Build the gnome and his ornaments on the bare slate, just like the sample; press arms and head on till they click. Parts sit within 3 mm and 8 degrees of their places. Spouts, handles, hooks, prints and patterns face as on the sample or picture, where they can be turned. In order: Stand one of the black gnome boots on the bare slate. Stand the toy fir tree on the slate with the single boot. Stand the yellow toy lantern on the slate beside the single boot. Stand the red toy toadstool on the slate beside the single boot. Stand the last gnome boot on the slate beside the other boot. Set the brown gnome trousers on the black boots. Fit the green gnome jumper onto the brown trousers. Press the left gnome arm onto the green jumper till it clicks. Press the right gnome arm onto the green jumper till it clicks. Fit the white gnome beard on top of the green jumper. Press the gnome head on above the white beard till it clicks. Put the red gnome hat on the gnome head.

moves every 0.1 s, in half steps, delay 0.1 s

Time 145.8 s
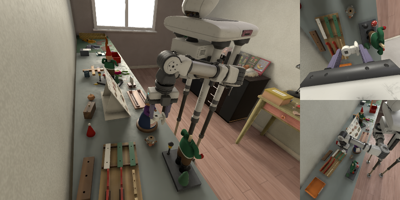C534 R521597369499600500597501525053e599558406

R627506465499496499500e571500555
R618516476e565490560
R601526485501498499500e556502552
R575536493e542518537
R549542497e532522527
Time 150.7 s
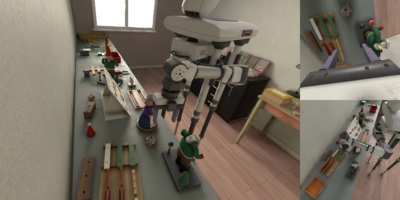C534 R521603371499600500597501523073e605558410

R377512550500508500500e413490458
R380514555500508500500e409492462
R385514560501508501500e405496467
R386514564501510501500e403496473
R389518569500510500500e400498478
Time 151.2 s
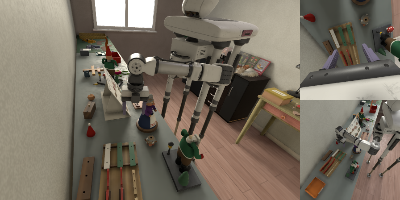C534 R488606386500600501599500515073e580555398

R391520573500510500500e398500484
R394520576500508500500e395502490
R397520579500508500497e395504495
R400522582501510501497e394508503
R403522584500510503500e394506511
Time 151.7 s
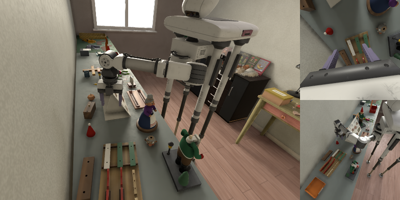C534 R459612406501600501600499506073e551555394

R407524588499510501500e396508518
R410524591500510500500e395510525
R412526595500508500500e394514532
R416528597500508500500e397518538
R420528601501510501500e401518545
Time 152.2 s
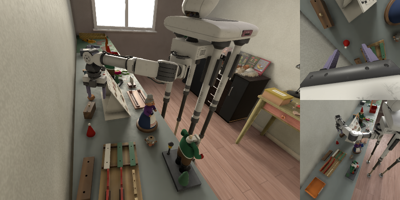C534 R436618427501600500600499498070e522558400

R425528602501510501500e406518552
R428530605500508500500e407520559
R430532607500508500500e409524566
R436534610500508500500e418522571
R442538610500508500500e425524575
